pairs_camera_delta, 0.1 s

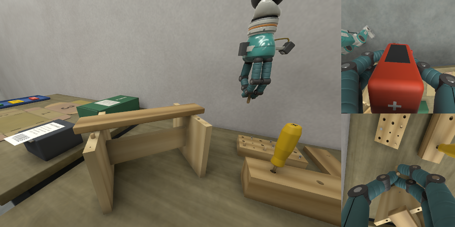R 231 -60 359, 2 93 36, -3 36 -93, 0, tips 0 -9 144, 12 7 146, -12 0 144. L -527 -48 -55, -1 94 35, -84 -20 51, 35, tips 0 25 144, 12 -27 146, -12 -27 146. Base. Head 0 22. Camera 1069, 0 -93 -38

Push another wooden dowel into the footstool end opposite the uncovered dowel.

R: position x=-46 y=-1 z=-17 rotation rx=-1.0 ry=-6.5 rz=-2.6 thumb thumb_x=+0 thumb_y=+8 thumb_z=-4 index index_x=+0 index_y=-11 index_z=-5 middle middle_x=+0 middle_y=-2 middle_z=-1 | L: position x=+0 y=-1 z=+0 grip=-15 thumb thumb_x=+0 thumb_y=-44 thumb_z=-26 index index_x=+0 index_y=+40 index_z=-20 middle middle_x=+0 middle_y=+39 middle_z=-18
